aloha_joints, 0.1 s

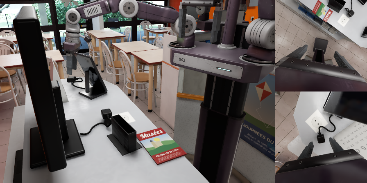R joints 37 66 39 -2 65 -169, 513 -534 85, 11 -12 -99, 73 68 0, 65. L joints -26 5 95 0 80 26, 340 52 301, 0 0 -100, 0 -100 0, 110. Torso joints 924. Camera 1001 427 434, -64 -64 -42, -71 71 -1
[-0.446, 0.080, 1.665, 0.000, 1.397, 0.446, 1.00, 0.639, 1.153, 0.681, -0.033, 1.141, -2.952, 0.59, 0.924]

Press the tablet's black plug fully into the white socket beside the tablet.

[-0.448, 0.082, 1.662, 0.000, 1.398, 0.447, 1.00, 0.641, 1.250, 0.565, -0.032, 1.171, -2.946, 0.47, 0.924]
